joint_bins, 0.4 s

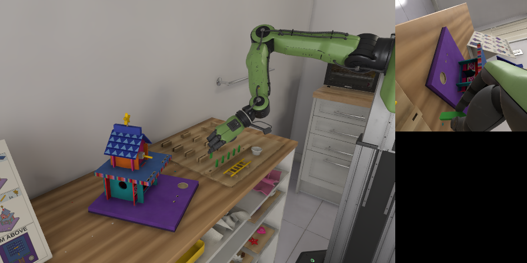R joints -45 100 116 -54 74, 435 -510 986, 11 -60 -79, 99 4 10, 2, tips 15 34 124, 16 58 126, 7 44 70, -10 41 62. Torso joints 776. Base. Camera 1193 -18 1439, -74 -55 -39, -60 80 3

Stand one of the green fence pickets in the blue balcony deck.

126 132 128 128 132 0 128 128 128 128 128 128 128 128 128 128 128 128 128 176 128 128
